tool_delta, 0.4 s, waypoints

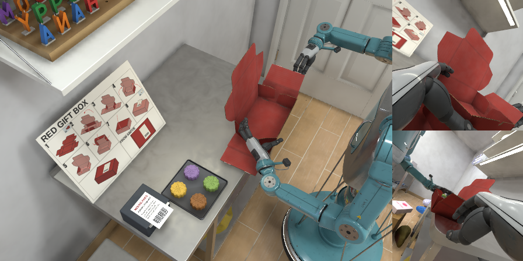R 447 1057 1105, -30 79 -54, -63 -59 -50, 28, tips 15 25 124, 21 68 125, 4 68 125. L 252 1045 801, 42 7 91, 87 25 -42, 96, tips 15 28 114, 21 -121 114, 4 -122 115. Base. Camera 1116, 0 80 60, 100 0 0

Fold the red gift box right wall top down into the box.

R462535507501500487499t500501500i500500500m500499500 L500500500500500500500t501500500i499500500m500500500 B500500500
